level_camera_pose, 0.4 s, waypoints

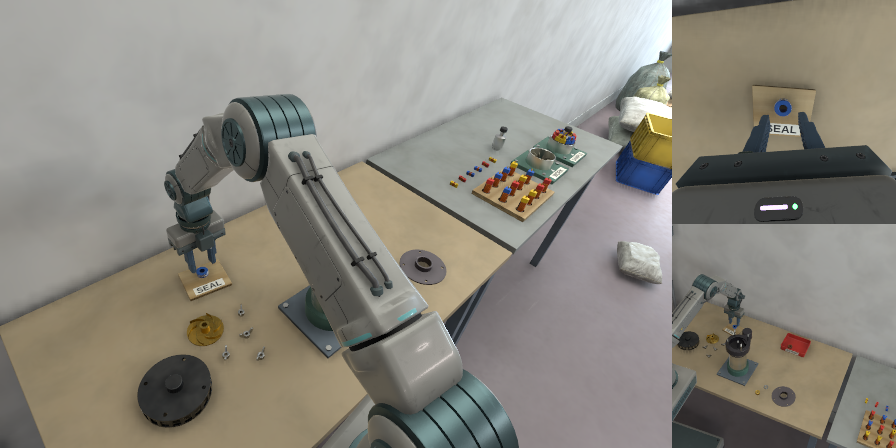R -244 694 635, 0 100 0, 73 0 68, 39. Base. Camera 1529, 7 65 76, 100 -10 0
R439674409500600500573500568039 B500500500

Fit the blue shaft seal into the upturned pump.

R438682410500600500573500568039
